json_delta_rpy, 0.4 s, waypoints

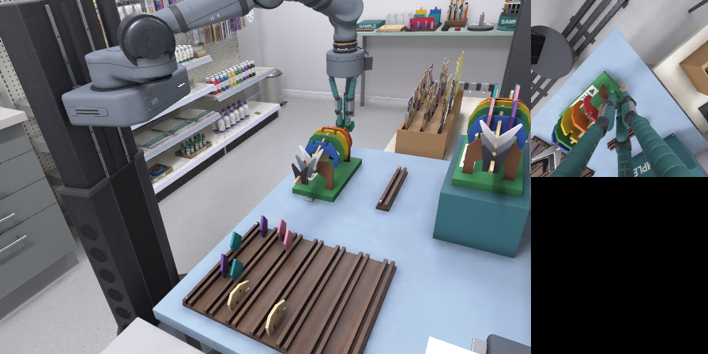R 574 275 930, 0 1 -100, 23 97 1, 11. Base. Camera 696 -759 1342, -31 81 -49, 95 30 -9

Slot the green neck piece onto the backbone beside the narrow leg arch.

{"arm": {"position": {"x": 0.0, "y": -1.7, "z": -13.0}, "rotation": {"roll": -0.5, "pitch": 0.4, "yaw": 0.0}, "grip": 0.00}, "base": {"forward": 0.0, "left": 0.1, "turn_left": 0.0}}
